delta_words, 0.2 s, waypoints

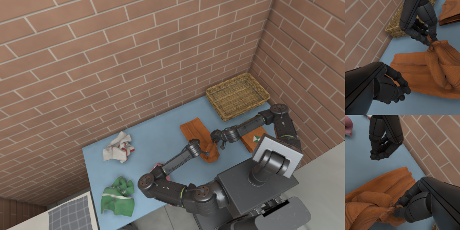R 186 1191 523, 5 100 -5, -74 8 67, 0, tips 12 30 105, 18 43 106, 2 41 105, -10 38 102, -23 40 91. L 65 1191 476, -1 100 -7, -14 -7 -99, 0, tips 12 -49 101, 20 -39 101, 3 -37 102, -10 -42 102, -23 -44 92. Base. Camera 1328, -6 85 52, 100 7 0

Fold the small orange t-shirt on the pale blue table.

R left 11 up 15 away 35 tipnear 2 cw 2 tipright 2t507542473i497475486m503488493r500500500 L left 12 up 15 away 36 tipnear 3 ccw 2 tipleft 1t498510504i500499500m499496502l500500500 B500500500
